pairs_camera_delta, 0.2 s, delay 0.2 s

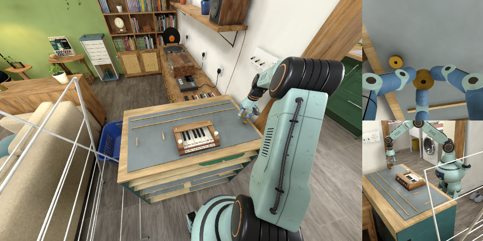R 407 -31 800, 0 65 76, -89 -34 29, 22, tips 0 -18 146, 17 10 146, -17 9 146. Base. Head -14 49. Camera 687, 0 -66 -75

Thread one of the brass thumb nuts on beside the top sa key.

position x=-63 y=-9 z=-21 rotation rx=-0.4 ry=-25.2 rz=-29.0 grip=-15 thumb thumb_x=+0 thumb_y=+9 thumb_z=-4 index index_x=-13 index_y=-8 index_z=-7 middle middle_x=+14 middle_y=-7 middle_z=-7 | base forward=+0 left=+0 turn_left=+0.0
